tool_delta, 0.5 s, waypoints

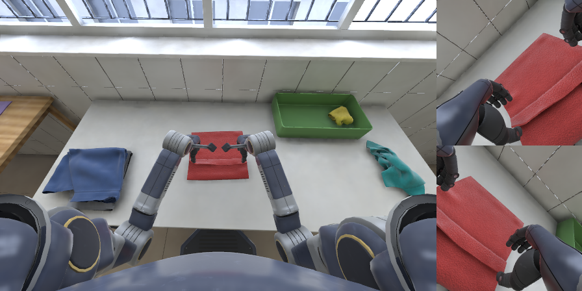R 105 630 348, 1 99 -12, -11 12 99, 52, tips 15 13 124, 21 80 126, 4 81 126, -12 81 122, -28 83 109. L -101 628 346, -2 99 -12, -10 -12 -99, 53, tips 15 -13 124, 21 -80 125, 4 -81 126, -13 -81 122, -28 -83 109. Base. Head 0 58. Camera 1485, 0 85 53, 100 0 0

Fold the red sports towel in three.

R513497540464500496501t500499500i500500500m500500500r500500500l500500500 L510503540536500504501t500500500i500499500m500500500l500500500
